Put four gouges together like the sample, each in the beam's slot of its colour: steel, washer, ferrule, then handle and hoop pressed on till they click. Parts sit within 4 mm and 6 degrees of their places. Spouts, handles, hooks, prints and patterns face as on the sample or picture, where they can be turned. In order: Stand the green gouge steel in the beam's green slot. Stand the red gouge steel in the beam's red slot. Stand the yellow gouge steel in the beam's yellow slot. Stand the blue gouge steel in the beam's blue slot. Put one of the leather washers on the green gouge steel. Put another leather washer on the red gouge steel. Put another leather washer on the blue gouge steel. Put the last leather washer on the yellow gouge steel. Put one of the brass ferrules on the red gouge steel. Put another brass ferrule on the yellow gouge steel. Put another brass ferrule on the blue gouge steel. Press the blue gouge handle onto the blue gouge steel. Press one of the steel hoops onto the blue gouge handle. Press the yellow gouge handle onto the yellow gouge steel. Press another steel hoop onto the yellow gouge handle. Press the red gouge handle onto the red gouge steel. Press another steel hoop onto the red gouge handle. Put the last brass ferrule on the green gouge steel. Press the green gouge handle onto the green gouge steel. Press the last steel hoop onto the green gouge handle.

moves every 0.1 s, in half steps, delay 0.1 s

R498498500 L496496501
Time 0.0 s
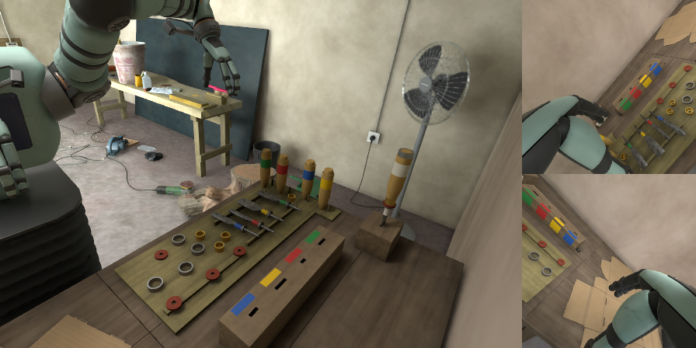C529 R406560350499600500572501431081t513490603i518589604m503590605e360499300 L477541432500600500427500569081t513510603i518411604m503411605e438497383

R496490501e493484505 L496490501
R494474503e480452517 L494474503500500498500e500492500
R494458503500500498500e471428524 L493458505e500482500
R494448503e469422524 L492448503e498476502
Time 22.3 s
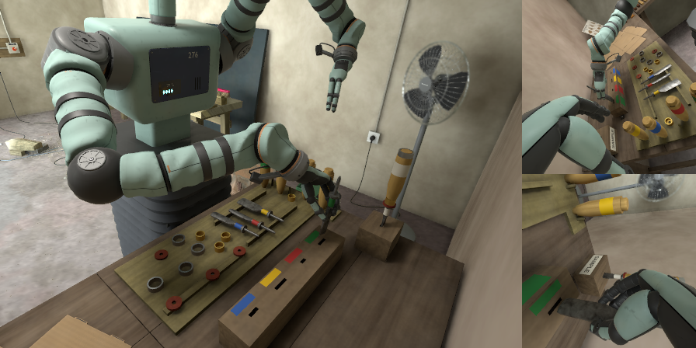C529 R541591375540579453577499564014t514523604i520555606m505545602e439559353 L554553454500600500525500597081t513510603i520411604m505411605e507469454

hold
R498498502500500500500
Rt503515496
R498494502
R498484500
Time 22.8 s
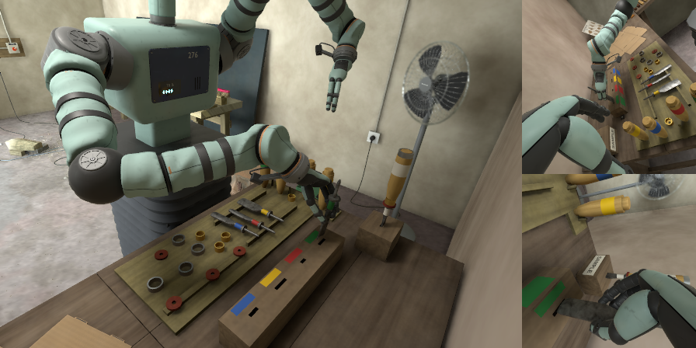C529 R541592375538580454577500563014t514523604i520555606m505545602e440560353 L553553454500600500525500597081t513510603i520411604m505411605e507469454

R500478502496498501500
R503494508480488505500
R506512511465480507500
R505510509473486506500
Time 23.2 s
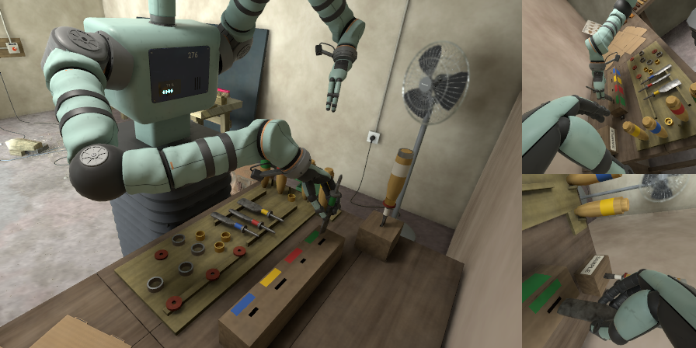C529 R542590376539577450575505566014t513523604i520555606m505545602e441558353 L553553454500600500525500597081t513510603i520411604m505411605e507469454

hold
hold
R496498501
hold
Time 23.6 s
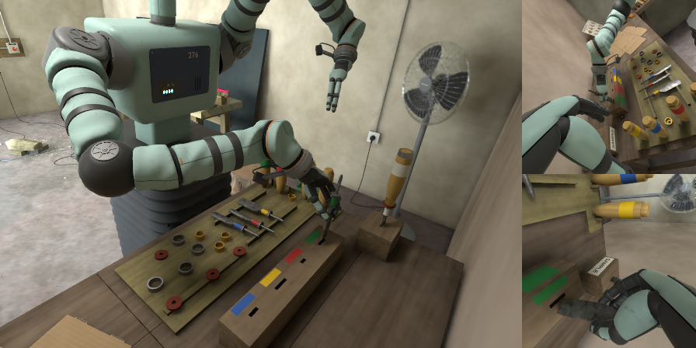C529 R543592376541572444570515570014t513523604i520555606m505545602e443557354 L554553454500600500525500597081t513510603i520411604m505411605e507469454

hold
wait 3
R496502503500502500500t502515496
R496508503
R498508502
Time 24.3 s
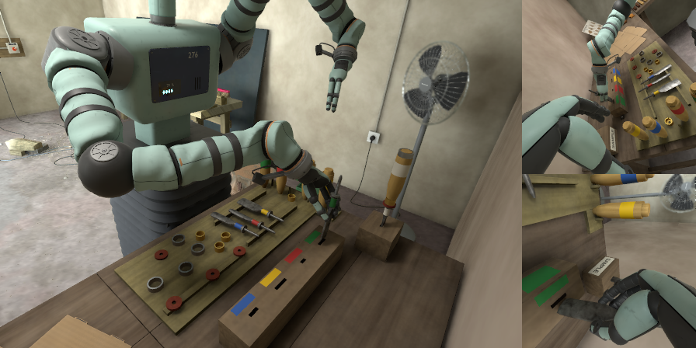C529 R542592376540572444571515569014t513523604i520555606m505545602e443557354 L553553454500600500525500597081t513510603i520411604m505411605e507469454

R500506502502500498500
R498504502507500495500
R496500501513500490500
R489502493518500483500
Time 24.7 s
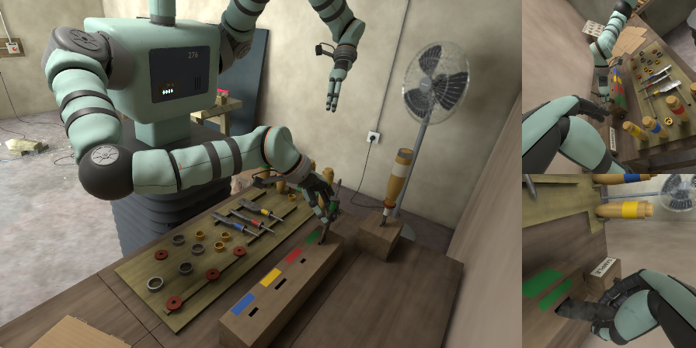C529 R543594377541573445571512569014t512523604i520555606m505546602e442559355 L554553454500600500525500597081t513510603i520411604m505411605e507469454

R486504486523500479500
R488502489516500486500
hold
Rt505514496
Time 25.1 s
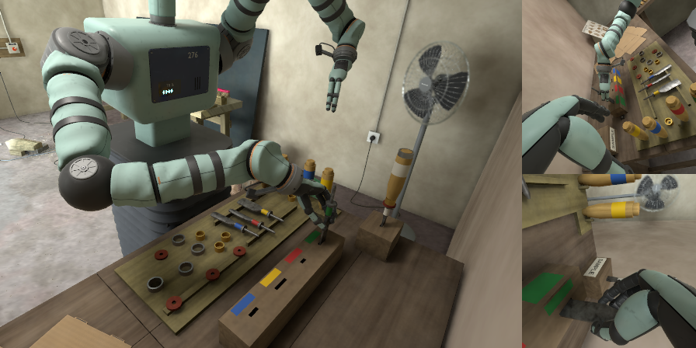C529 R541596375550574455572494569014t512523604i520555606m505546602e435563353 L553553454500600500525500597081t513510603i520411604m505411605e507469454

hold
hold
hold
R496512499504502497500
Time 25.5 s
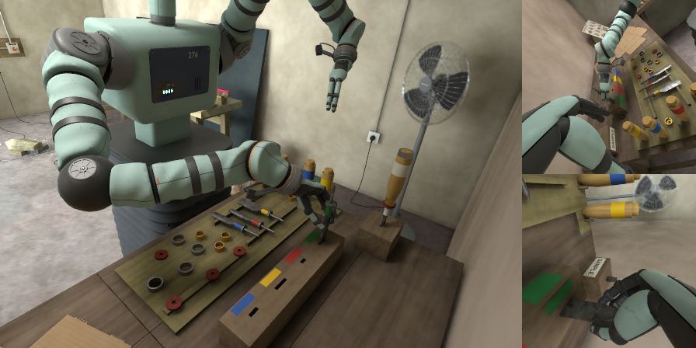C529 R541596375550574455572494569014t513523604i520555606m505546602e435563353 L554553454500600500525500597081t513510603i520411604m505411605e507469454

R495528497507504495500
R496534499507504495500
R496532501
R498524502
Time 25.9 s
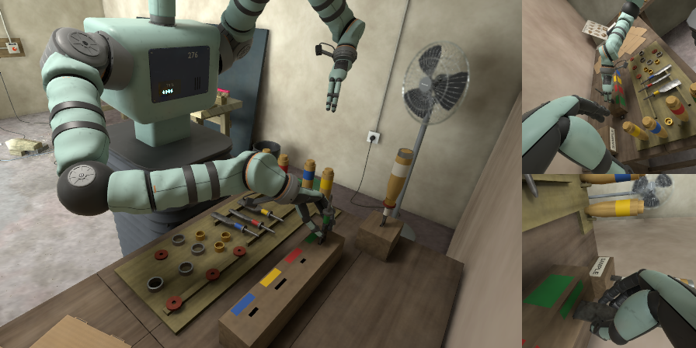C529 R540601374551575457573489568014t513523604i520555606m505546602e433567355 L553553454500600500525500597081t513510603i520411604m505411605e507469454

R498514502
R498506502
hold
hold
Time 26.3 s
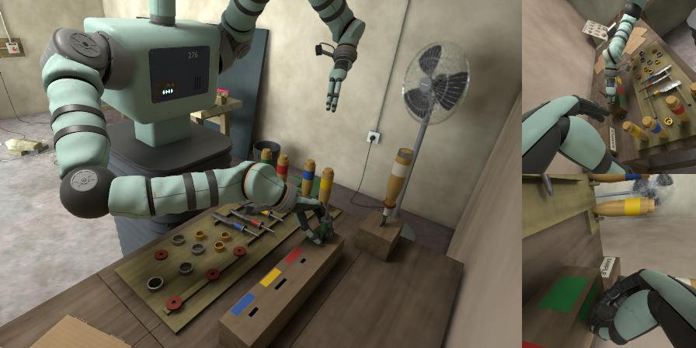C529 R540605374551575457573489567014t513523605i520555606m505546602e432569356 L553553454500600500525500597081t513510603i520411604m505411605e507469454

R498498500t502507498i499493498
Rt500499500i500499500
R496498503i500501500m500501500
R495494505t500499500i500502500m500502500
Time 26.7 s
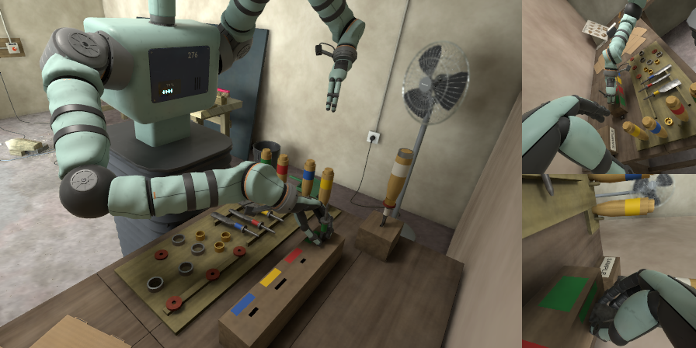C529 R540605374551575457573489567017t513521605i520555606m505545602e432569356 L553553454500600500525500597081t513510603i520411604m505411605e507469454

R488482512t500499500i500503500m500503501
R478468519502500502500t500498500i500503500m500504500
R467456527507498509500t500493499i500507499m500512500
R456452532515494520500t500495500m501513500
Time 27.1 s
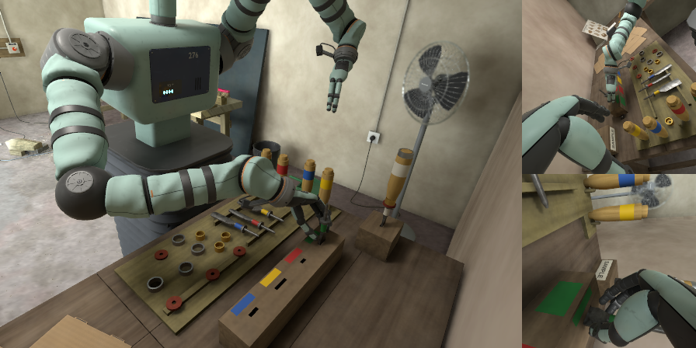C529 R536600377549577459573489567025t513519605i520560606m505553603e430568354 L554553454500600500525500597081t513510603i520411604m505411605e507469454

R447468538524492531500m501511502
R439486543530488540500i500501500
R432498548533486546500m500501501
R428506550533488548500
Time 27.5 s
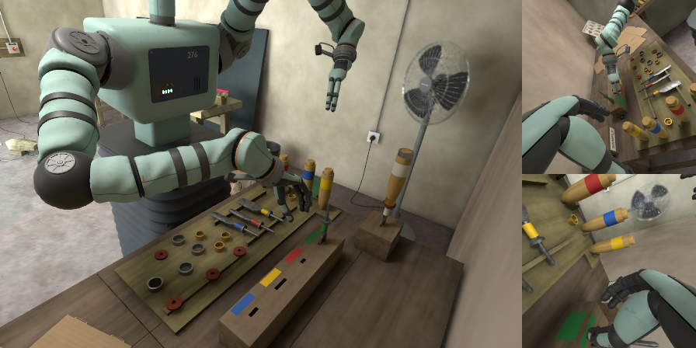C529 R525597386531592477570494571036t512515605i520564605m506563605e430560349 L553553454500600500525500597081t513510603i520411604m505411605e507469454

R425514553535488546500
R423520553535488546500
R428528550532488544500 L496496503
R438536545528488539500
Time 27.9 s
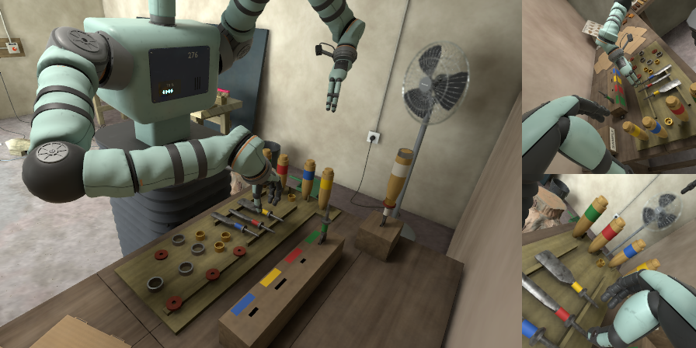C529 R507602398499600502565499576036t512515605i520563605m505563605e429555346 L553553454500600500525500597081t513510603i520411604m505411605e507469454

R452540535522492529500
R467540525515494520500
R482534515508496511500
R493524505
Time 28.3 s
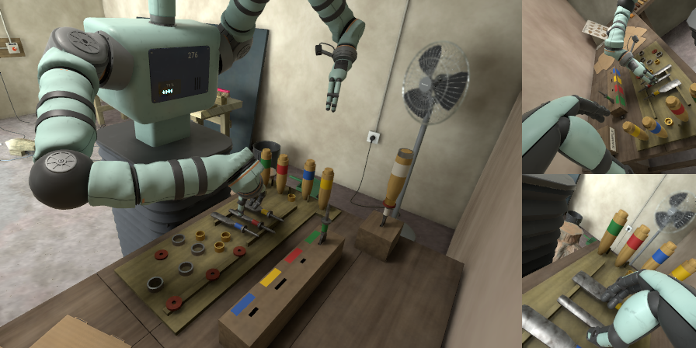C529 R498611405479596516560500580036t512515605i520563605m505563605e429560349 L553553454500600500525500597081t513510603i520411604m505411605e507469454

R498512502
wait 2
R498496500
R498498500t500503500i500497500m500497500
R500508500500502498500t500506500i500495500m500495500
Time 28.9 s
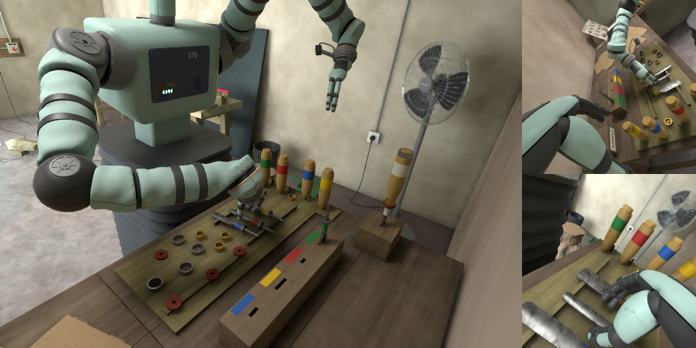C529 R497613405479596516560500580036t512515605i520563605m505563605e429561349 L553553454500600500525500597081t513510603i520411604m505411605e507469454

R502518500500504498500i500495500m500495500
R502516502t500505500i500495500m500495500
R500508502t500505500i500495500m500495500
Rt500505500i500495500m500495500
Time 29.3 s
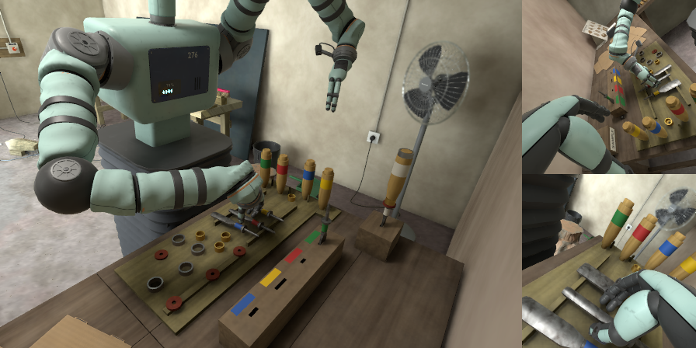C529 R498617405480597516561500579025t513521605i520558605m505558605e428563350 L553553454500600500525500597081t513510603i520411604m505411605e507469454

R498498502t500504500i500495500m500495500
Rt500505500i500495500m500495500
Rt500505500i500495500m500495500
Rt500505500i500494500m500495500
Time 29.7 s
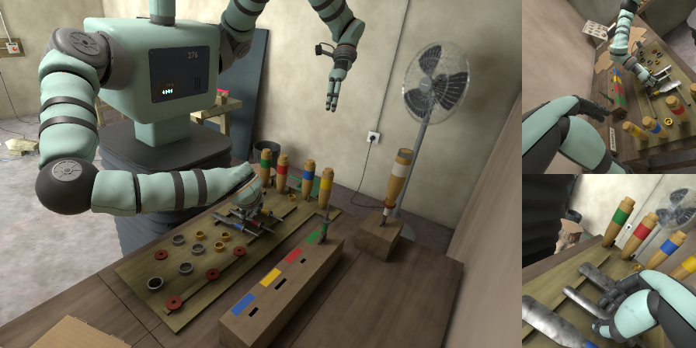C529 R498617405480597516561500579012t513527605i521551606m505551606e428563350 L553553454500600500525500597081t513510603i520411604m505411605e507469454

Rt500502499i499499499m500499499
R498494500t501508497i499497498m500497498
R498480500t501514495i498495498m499495497
R500460500497500496500t502518494i498492498m499492497
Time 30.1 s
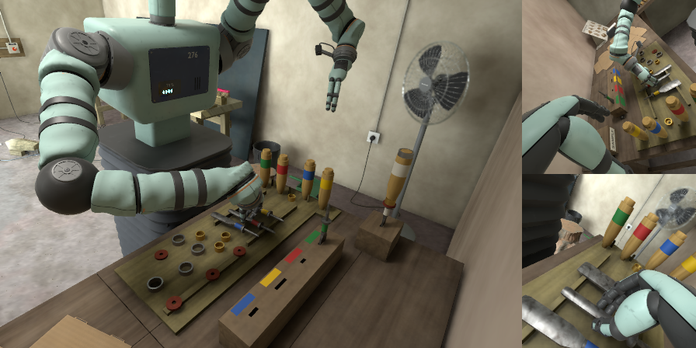C529 R498617405480597516561500579010t513527605i520550605m506550605e428563350 L553553454500600500525500597081t513510603i520411604m505411605e507469454

R505440493488498488500t501516494i498492497
R512426482477496477500i499491497
R518432471467496468500m500492496
R525442462461494463500
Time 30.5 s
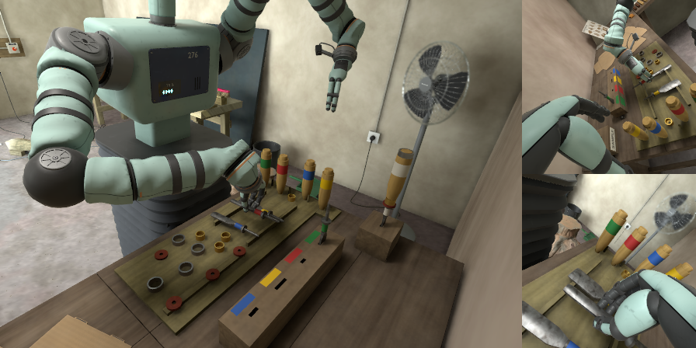C529 R500605402489599507560501580008t512529604i520550605m505550606e428556346 L553553454500600500525500597081t513510603i520411604m505411605e507469454

R532452455458494459500e491482491
R534460451458494459500
R533468449458494459500
R535474449458494459500
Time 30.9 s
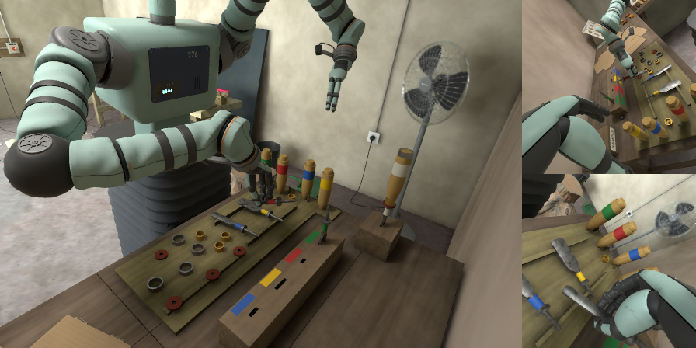C529 R508595391519595477558508581008t512529604i520550605m505550605e426551344 L553553454500600500525500597081t513510603i520411604m505411605e507469454

R537480448458494459500
R537484448458494459500
R537488446456494460500
R537492446456494460500
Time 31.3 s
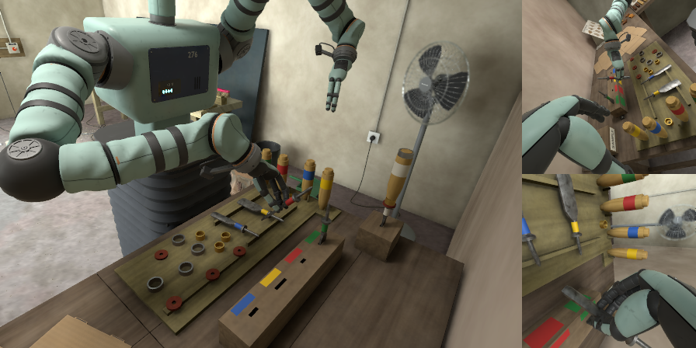C529 R517590379547574451558515580008t512529604i520550605m505550605e422553344 L553553454500600500525500597081t513510603i520411604m505411605e507469454

R536498451460494461500
R532502455463496465500
R525508462468496470500
R518514471477496477500
